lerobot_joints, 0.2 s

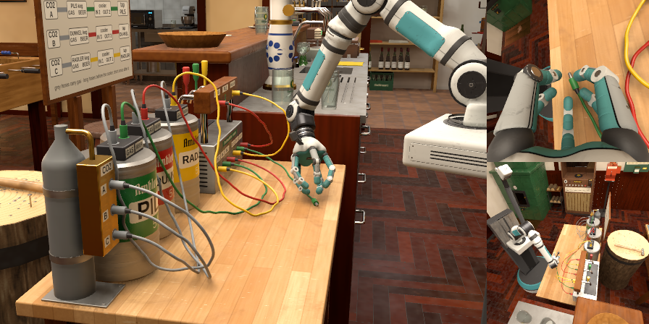R joints 0 48 106 35 68 20, 438 131 52, -51 52 -68, 48 -49 -73, 44, tips 0 -30 147, 27 -9 147, 17 25 147, -17 25 147, -28 -9 147. Torso joints 632. Base. Camera -279 1492 547, 56 -79 -27, -82 -58 0
{"j1.pos": 0.1, "j2.pos": 47.6, "j3.pos": 105.6, "j4.pos": 34.5, "j5.pos": 67.5, "j6.pos": 20.1, "grip.pos": 28, "thumb_x.pos": 0.0, "thumb_y.pos": -29.8, "thumb_z.pos": 146.8, "index_x.pos": 27.2, "index_y.pos": -9.0, "index_z.pos": 146.5, "middle_x.pos": 17.0, "middle_y.pos": 24.6, "middle_z.pos": 146.7, "ring_x.pos": -17.1, "ring_y.pos": 24.6, "ring_z.pos": 146.9, "little_x.pos": -27.5, "little_y.pos": -8.9, "little_z.pos": 146.5, "t1.pos": 632.2, "forward.pos": 0.0, "left.pos": 0.0, "turn_left.pos": 0.0}

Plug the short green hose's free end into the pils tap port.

{"j1.pos": 0.1, "j2.pos": 46.9, "j3.pos": 105.8, "j4.pos": 34.5, "j5.pos": 68.0, "j6.pos": 20.4, "grip.pos": 31, "thumb_x.pos": 0.0, "thumb_y.pos": -32.3, "thumb_z.pos": 146.8, "index_x.pos": 30.7, "index_y.pos": -9.8, "index_z.pos": 146.6, "middle_x.pos": 19.0, "middle_y.pos": 26.6, "middle_z.pos": 146.7, "ring_x.pos": -18.8, "ring_y.pos": 26.2, "ring_z.pos": 146.6, "little_x.pos": -31.0, "little_y.pos": -9.9, "little_z.pos": 146.6, "t1.pos": 632.1, "forward.pos": 0.1, "left.pos": 0.1, "turn_left.pos": 0.0}
